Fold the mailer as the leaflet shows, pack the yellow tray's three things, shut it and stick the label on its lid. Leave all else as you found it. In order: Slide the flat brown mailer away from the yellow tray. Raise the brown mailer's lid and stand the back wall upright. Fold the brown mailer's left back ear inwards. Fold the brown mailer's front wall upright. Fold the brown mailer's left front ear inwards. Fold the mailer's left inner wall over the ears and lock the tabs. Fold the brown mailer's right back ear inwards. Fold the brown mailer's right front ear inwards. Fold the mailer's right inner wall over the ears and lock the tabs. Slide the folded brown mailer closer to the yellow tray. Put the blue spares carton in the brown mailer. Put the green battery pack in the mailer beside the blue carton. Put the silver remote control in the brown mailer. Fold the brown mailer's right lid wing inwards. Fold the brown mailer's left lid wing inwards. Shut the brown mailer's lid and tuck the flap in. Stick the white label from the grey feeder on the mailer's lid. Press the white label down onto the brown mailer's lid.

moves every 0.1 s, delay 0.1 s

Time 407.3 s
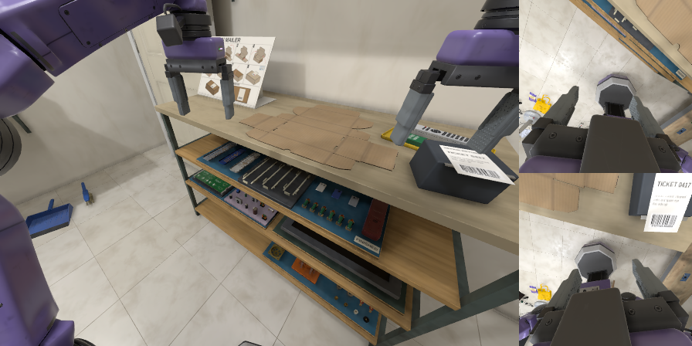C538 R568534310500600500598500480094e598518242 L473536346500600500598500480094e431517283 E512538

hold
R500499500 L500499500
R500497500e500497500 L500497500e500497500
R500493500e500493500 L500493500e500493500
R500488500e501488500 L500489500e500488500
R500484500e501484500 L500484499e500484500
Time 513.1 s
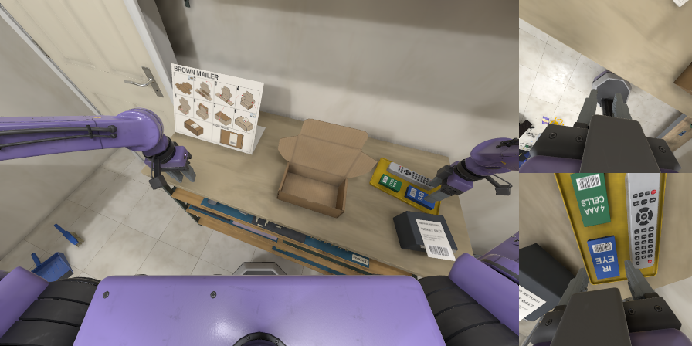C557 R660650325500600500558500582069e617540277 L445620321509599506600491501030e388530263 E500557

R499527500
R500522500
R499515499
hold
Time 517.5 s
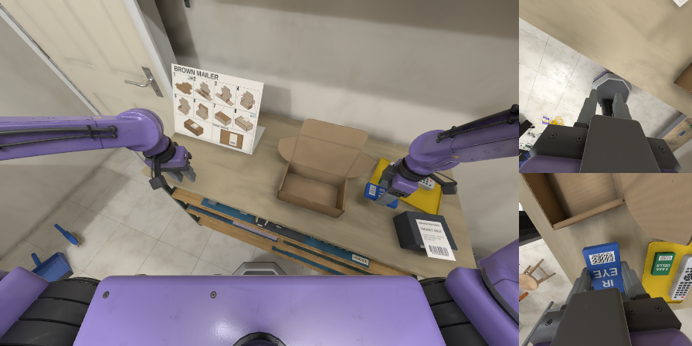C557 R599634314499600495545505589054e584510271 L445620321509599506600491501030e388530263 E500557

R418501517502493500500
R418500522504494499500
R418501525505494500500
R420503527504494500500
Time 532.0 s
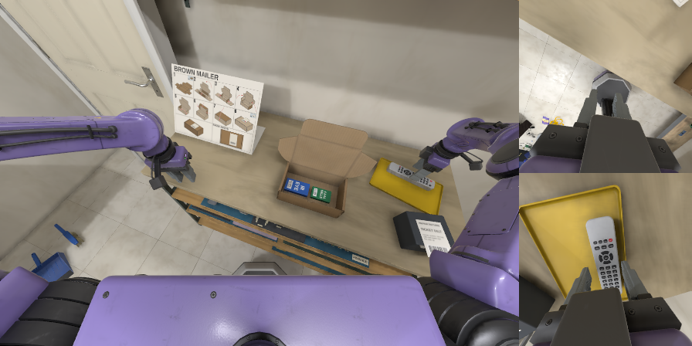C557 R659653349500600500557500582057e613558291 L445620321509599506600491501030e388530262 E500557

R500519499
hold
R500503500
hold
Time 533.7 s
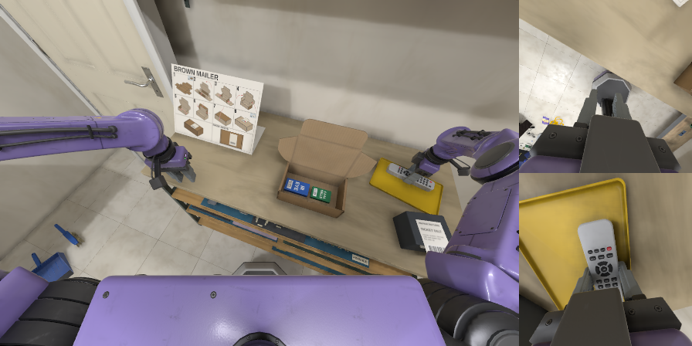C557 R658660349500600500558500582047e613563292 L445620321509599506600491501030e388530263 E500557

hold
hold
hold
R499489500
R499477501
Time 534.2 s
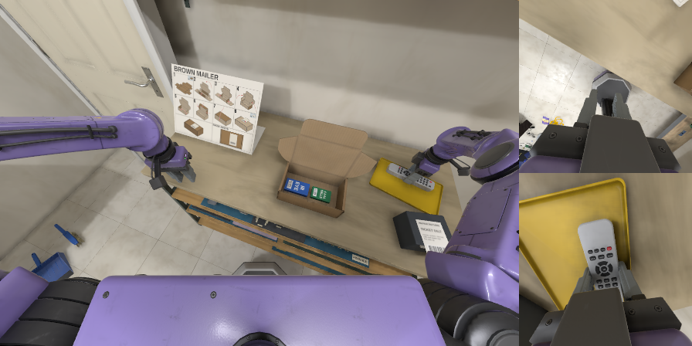C557 R658660349500600500558500582046e613563292 L445620321509599506600491501030e388530263 E500557

R498460501
R496449499
R489440494500499500500
R479440486
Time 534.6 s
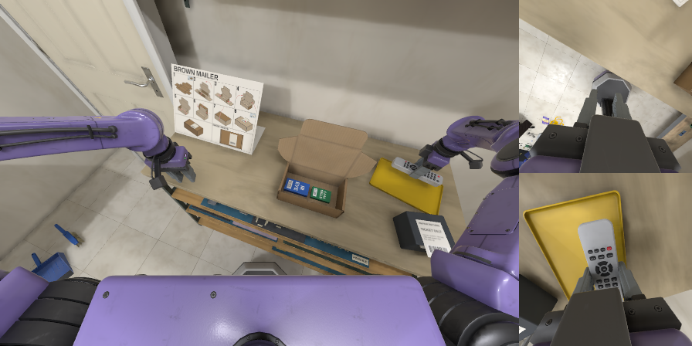C557 R658648349500600500558500582046e613555290 L445620321509599506600491501030e388530263 E500557

R466456470499497500500e483435474
R456476454499496500500e480437469
R449491442499495500500e478442466
R446497436499494501500e478448464
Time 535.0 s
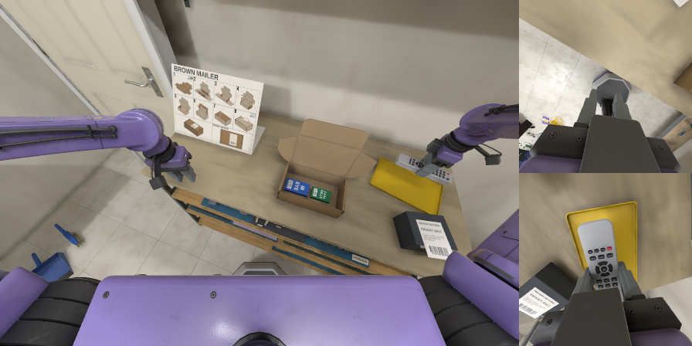C557 R647634339501600500555499584046e608535283 L445620321509599505600491501030e388530263 E500557

R445499435499494501500
R444500438499494501500
R439500452499494500500
R433500469499495500500
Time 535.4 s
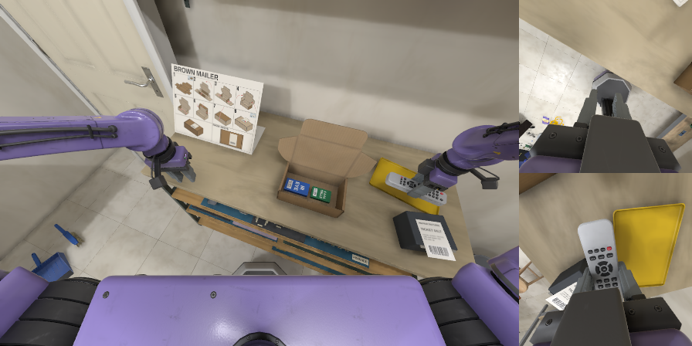C557 R629634319500600500549500587046e601519271 L445620321509599506600491501030e388530263 E500557

R426500488499495500500
R421500502499495501500
R419501510498494501500
R418501512498494501500
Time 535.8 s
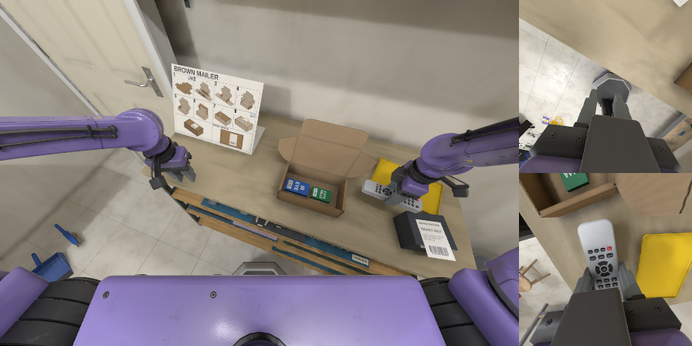C557 R605634315501600500544500590046e589511269 L445620321509599506600491501030e388530263 E500557

R417501513498494501500
R416501513499493501500
R416500513500493501500
R418502515502493501500e457502510
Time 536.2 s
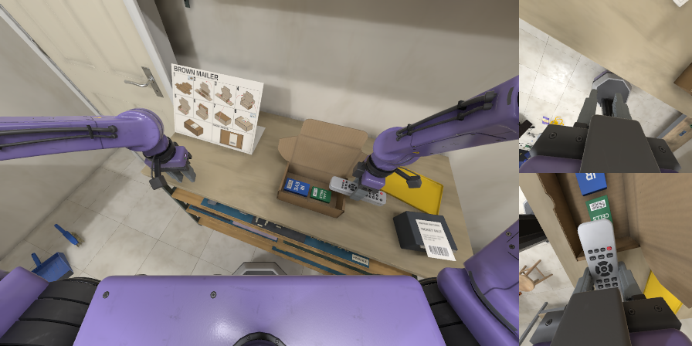C557 R579634319501600498537502593046e575509273 L445620321509599506600491501030e388530263 E500557

R428508521e460508517
R440517527e466517526
R458528528e476524534
R473538524500499501500
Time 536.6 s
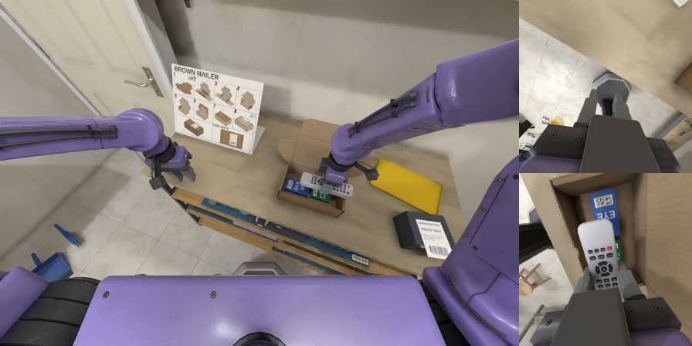C557 R557637326501600500533500594046e562511278 L446620321509599506600491501030e388530263 E500557

R485543516
R492543510501499501500
R496537504
R498529501
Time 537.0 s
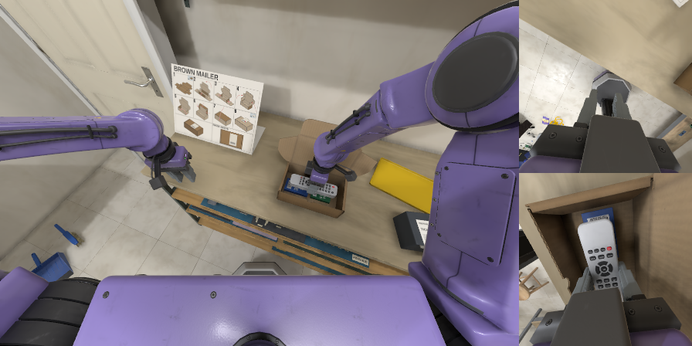C557 R551648330500600499532501595046e557521289 L445620321509599506600491501030e388530262 E500557

R499518500
hold
R500503500
hold
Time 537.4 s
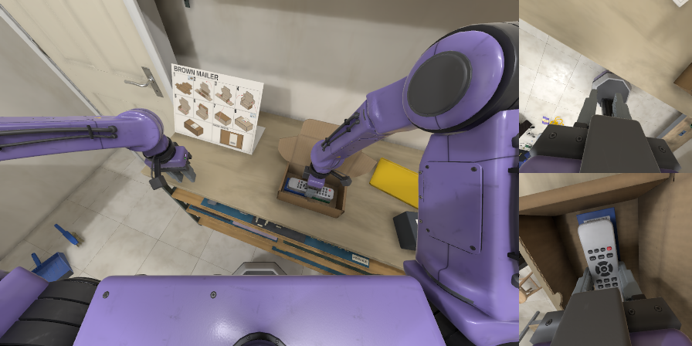C557 R551656331500600500532500595046e556526294 L445620321509599506600491501030e388530262 E500557

hold
R500490500500500500516
R500480500
R500470499
R501465496
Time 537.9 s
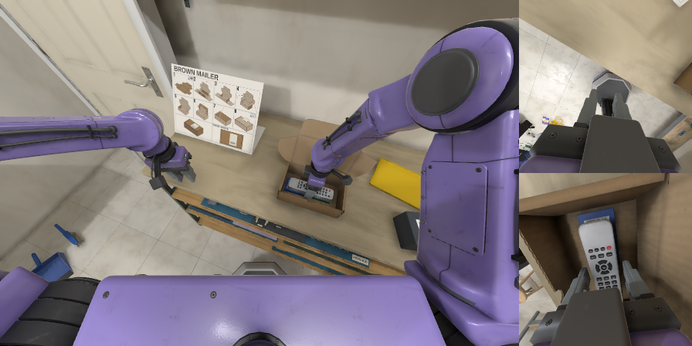C557 R551654331500600500532500595062e556524292 L445620321509599506600491501030e388530262 E500557

R508457488
R515453479499501500500
R523456470499507501500
R526464466498515501500
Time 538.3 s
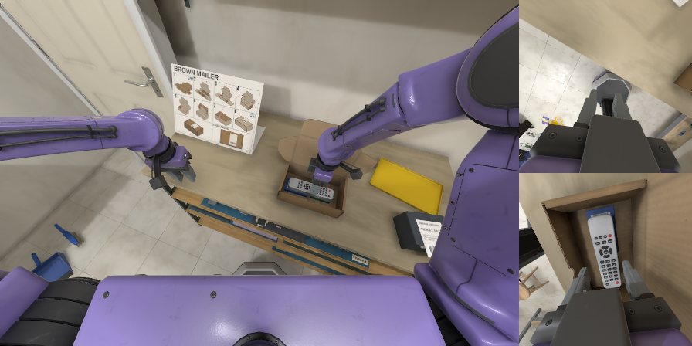C557 R553641328500600500532500595062e559515283 L445620321509599505600491501030e388530262 E500557

R525472467497524502500e507479462
R521477471496531503500
R518479475496536503500
R516480477496538503500
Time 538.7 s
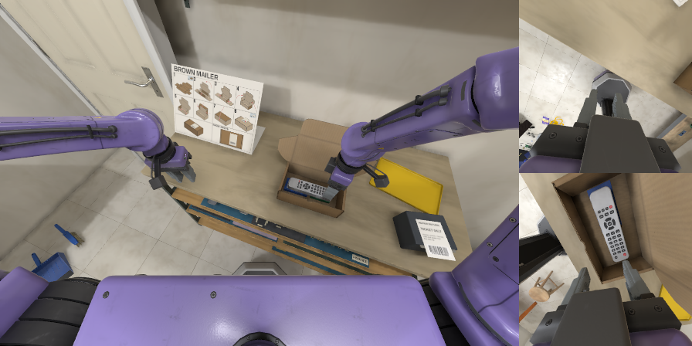C557 R561630318498600498552502585062e563507270 L445620321509599506600491501030e388530263 E500557

R515482479496534502500
R513484481496530502500e478495480
R512486483497526502500e450501487
R508490489498518501500e447505493
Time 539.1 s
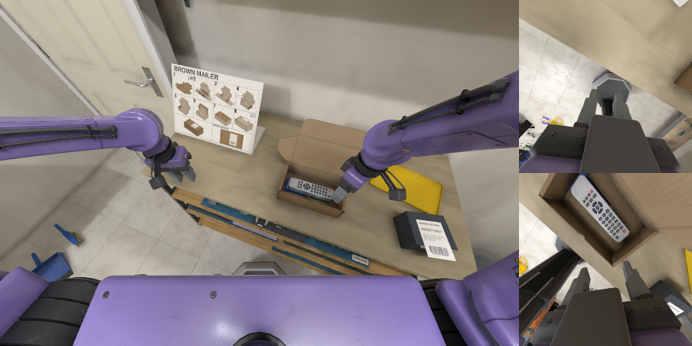C557 R566623311493600496581508558062e561503261 L445620321509599506600491501030e388530263 E500557

R503494496500510501500e464505498
hold
hold
hold
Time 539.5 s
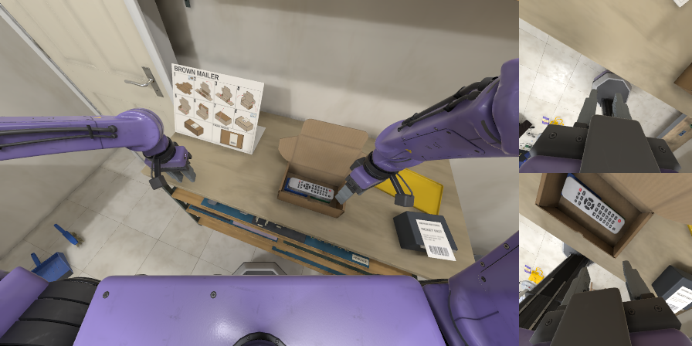C557 R568621308492600496589509544062e549505259 L446620321509599506600491501030e389530263 E500557

hold
B499500498
B496500489
B492500475
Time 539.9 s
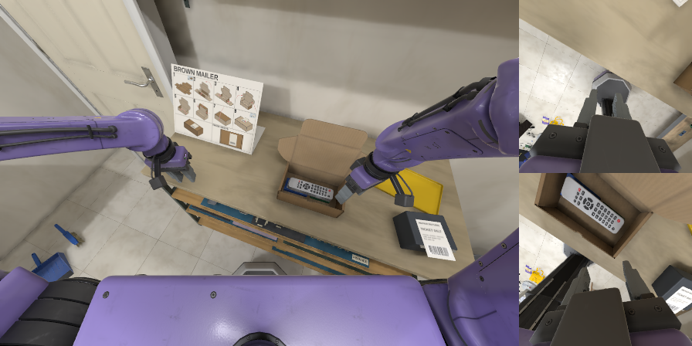C557 R568621308491600496589510544062e548505259 L445620321509599506600491501030e388530263 E500557

R502500498 B487500459
L503499499 B483501446
R503500497500501500500 B479501436
B477502430
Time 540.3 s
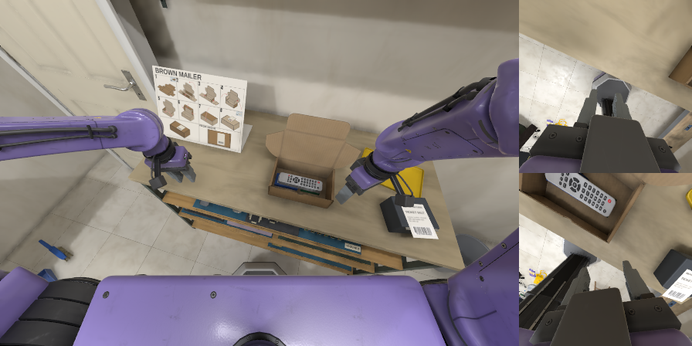C557 R568621308492600496589509544062e549505256 L446620321509599505600491501030e389530264 E500557

B475502426
L500499500 B475502425
B476502429
B478501435
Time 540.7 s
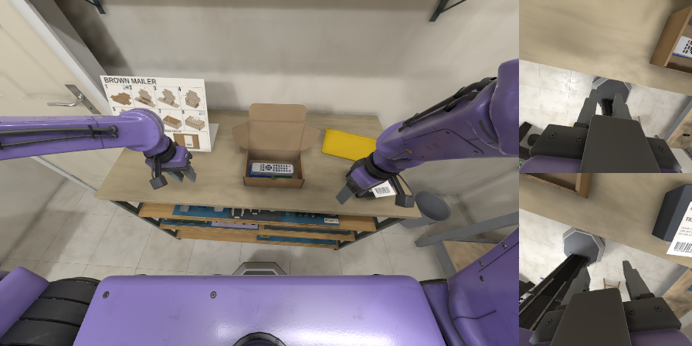C557 R569621308491600496590510543062e548505259 L446620321509599506600491501030e388530263 E500557

B481501444
L499501500 B485501454
R498499501 L498501500 B489501467
B494500483
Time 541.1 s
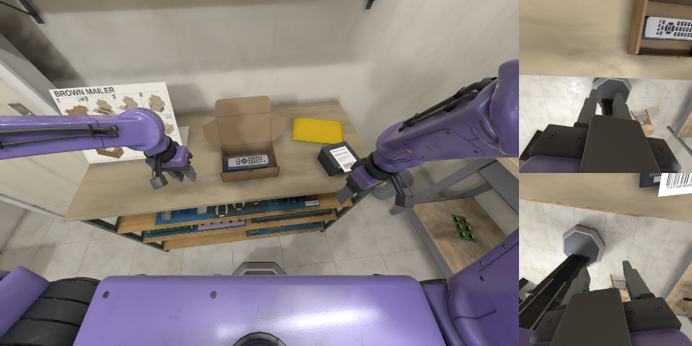C557 R569621308491600496590510543062e548505259 L446620321509599506600491501030e388530263 E500557

hold
R498500502 L498500501
hold
R500500501500499500500 L499500500
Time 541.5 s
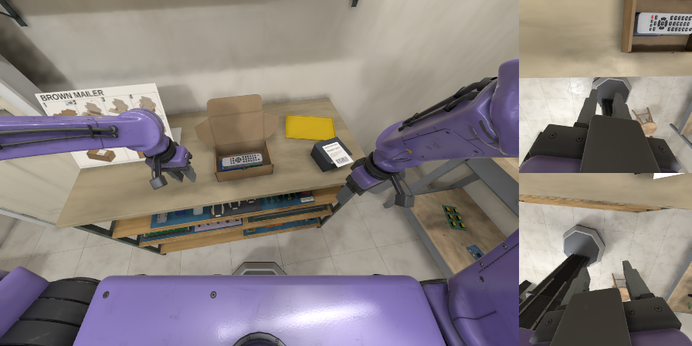C557 R568621308491600496590509543062e548505259 L446620321509599506600491501030e388530263 E500557

R501500499
hold
hold
hold
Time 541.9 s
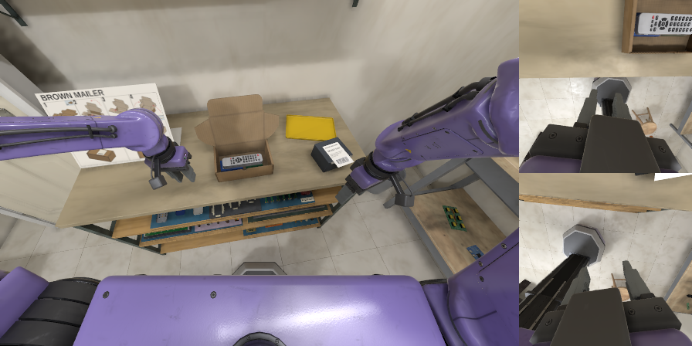C557 R568621308491600496589509544062e548505259 L445620321509599506600491501030e388530263 E500557

hold
R498501500499498500500
R494504499498495501500e505500505
R488509499495489501500e512501511
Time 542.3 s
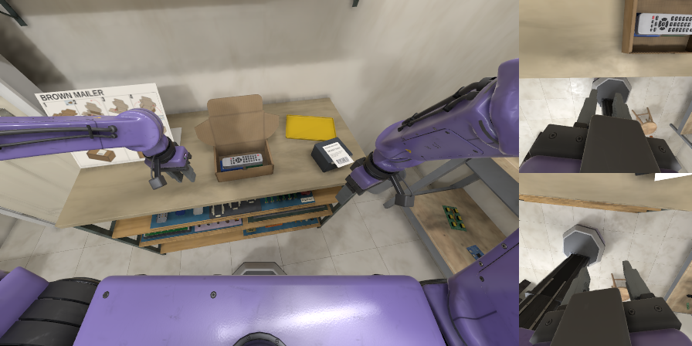C557 R568621308492600496589510544062e548505259 L445620321509599506600491501030e388530263 E500557

R481514500493484502500e520502518
R473518501491478503500e527504524
R466521502491473505500e535508530
R458522506493469507500e542512535
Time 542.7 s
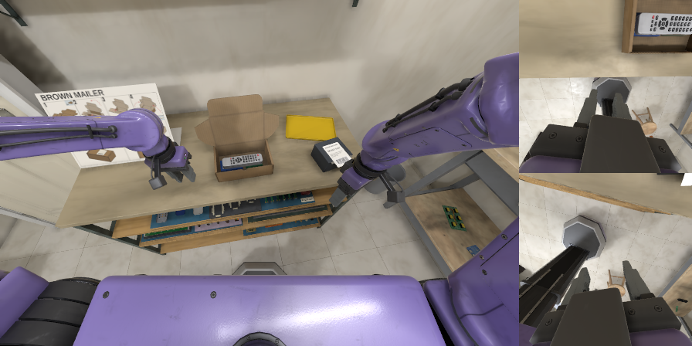C557 R563625308491599487581515557062e553505264 L445620321509599506600491501030e388530263 E500557

R452521512496467509500e548518538
R445517520501467511500e554524540
R440511531507468514500e558531539
R439504542512474517500e562538537
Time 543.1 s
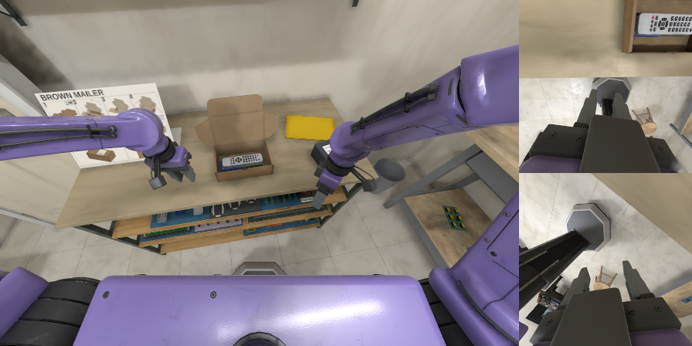C557 R548632311490597477553525581062e567510276 L445620321509599506600491501030e388530263 E500557

R443499549516488519500e564545532
R452495553517505520500e566551524
R463492556516519521500e566555516
R475487560515528523500e564557507
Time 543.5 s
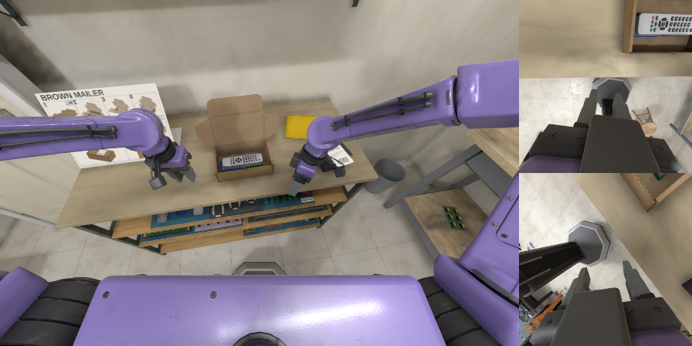C557 R529633324475596488532520593062e588524288 L445620321509599506600491501030e388530262 E500557

R488481563514533524500e560557499
R502477565513535525500e554554491
R516476564511535524500e548550485
R528476560510534522500e542545481
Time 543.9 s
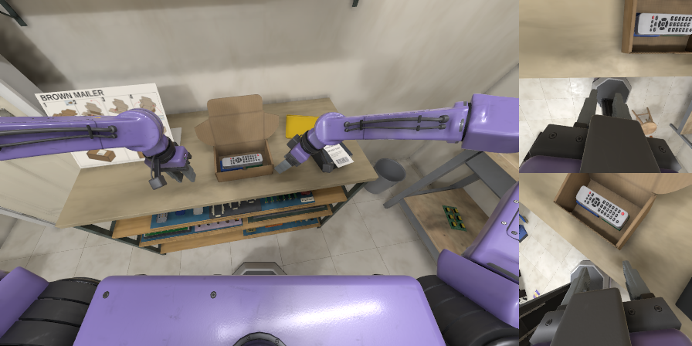C557 R522628345452586515556518581062e607542290 L445620321509599506600491501030e388530262 E500557

R535478553508531519500e536540479
R538481544507527517500e529533479
R536485535506522513500e522525481
R529489525505516510500e515517485
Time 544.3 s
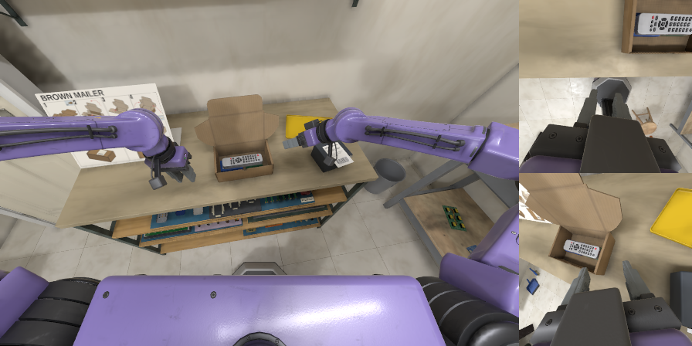C557 R532621363443571541576526559062e619556284 L445620321509599506600491501030e388530263 E500557

R519493515503510506500e509509490
R510496507502505503500e505504494
R504498503e502502498
hold
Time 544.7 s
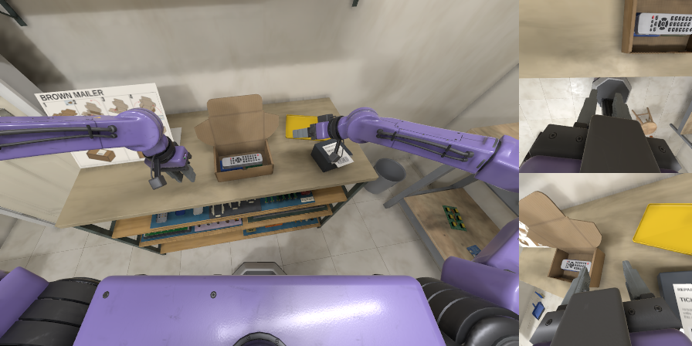C557 R540618370444564553582531548062e623560280 L445620321509599506600491501030e388530263 E500557

hold
hold
R498503504500500500460 L500504512504512497540
R496505509500500500460 L501508525507525495540
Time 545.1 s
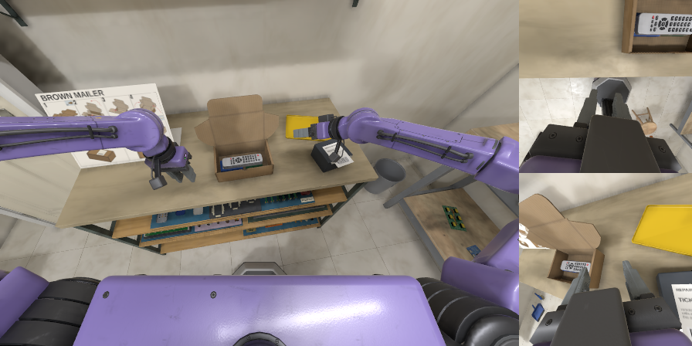C557 R540618370444564553582531548062e624561280 L445620321509599506600491501030e388530263 E500557

R493507513500500500460 L501511535510534492540
R492507515500500500479 L500513538511538492500e484537513
R493507515 L500513539511538491500e486538514
R494507513 L500513538512539492500
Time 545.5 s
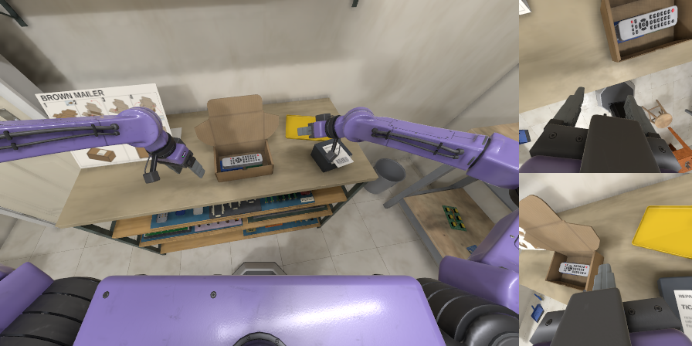C557 R538620374444564553582531548000e621561283 L446623330518598510594486468074e384538266 E500557

R494506513 L504514537512539492500
R494507514 L508516535513539493500
R494507514 L513518533514538494500
R494507515 L517520532514538494500
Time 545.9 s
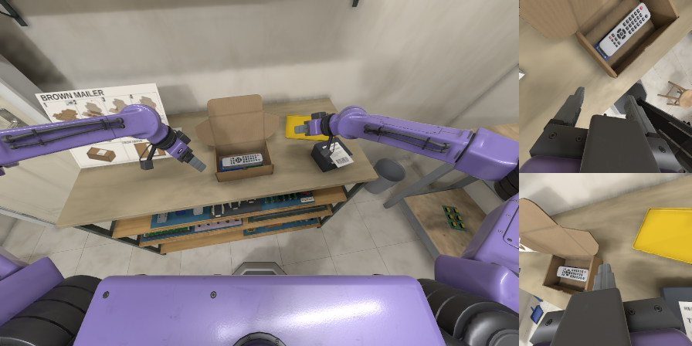C557 R536622378444564553582531548000e618562287 L447628343532594511569485429074e382549273 E500557

R494507514 L520521531515538495500
R494507513 L520520528514536495500
R496505509 L515514520511526496500
hold
